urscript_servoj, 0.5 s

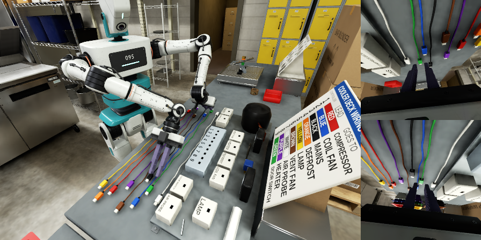R joints 95 3 -128 67 79 -91 -40, 570 -212 57, 20 -68 -71, 96 27 0, 22. L joints 101 26 -131 94 90 -98 -10, 414 335 56, -20 68 -70, -96 -28 1, 23. Torso joints 389. Base. Camera 971 -449 599, -60 58 -55, 71 71 -3
servoj([1.6643, 0.0540, -2.2294, 1.1777, 1.3813, -1.5921, -0.7048]) # right
rq_move(211) # right
servoj([1.7600, 0.4537, -2.2879, 1.6422, 1.5790, -1.7109, -0.1796]) # left
rq_move(209) # left
set_torso([0.389])
set_base([0.000, 0.000, 0.0000])

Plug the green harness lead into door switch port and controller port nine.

servoj([1.6338, 0.1005, -2.2039, 1.1734, 1.3242, -1.5875, -0.7282]) # right
servoj([1.7583, 0.4938, -2.3088, 1.6599, 1.5484, -1.6915, -0.1909]) # left
